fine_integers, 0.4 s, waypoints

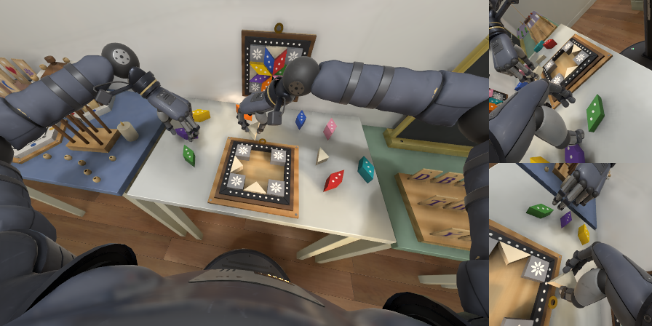R 519 43 105, 14 -4 -99, 27 96 0, 23, tips 16 26 124, 24 62 125, 7 66 126, -10 42 56, -22 42 51. L 470 258 98, 0 0 -100, 18 98 0, 50, tips 15 -15 124, 24 -79 126, 7 -79 125, -10 -40 66, -22 -39 60. Base. Camera 121 10 492, 56 8 -83, 14 -99 0
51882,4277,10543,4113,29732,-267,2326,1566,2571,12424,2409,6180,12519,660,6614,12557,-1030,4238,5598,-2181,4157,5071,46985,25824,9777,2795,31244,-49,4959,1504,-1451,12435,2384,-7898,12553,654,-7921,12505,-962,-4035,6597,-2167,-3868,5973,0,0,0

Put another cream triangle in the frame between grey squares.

44395,-3038,9521,3403,29889,-356,852,1652,3826,12138,2298,5612,12335,647,5913,12331,-1070,4251,5583,-2142,4156,5063,46983,25818,9770,2799,31238,-31,4962,1490,-1463,12436,2389,-7916,12554,650,-7968,12479,-965,-4043,6581,-2152,-3861,5969,-5,0,-3
